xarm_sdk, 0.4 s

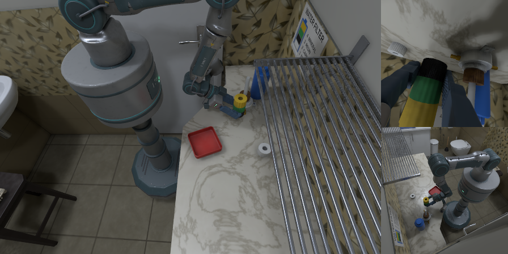R 529 -1 92, 82 0 -57, 0 100 1, 52. Camera 436 -597 798, -14 55 -83, 99 10 -10
arm.set_servo_cartesian([529.0, -1.3, 92.1, 179.4, 55.5, 179.5])
arm.set_gripper_position(494)

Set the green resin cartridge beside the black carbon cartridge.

arm.set_servo_cartesian([524.8, -13.4, 34.1, 180.0, 55.0, 178.5])
arm.set_gripper_position(401)
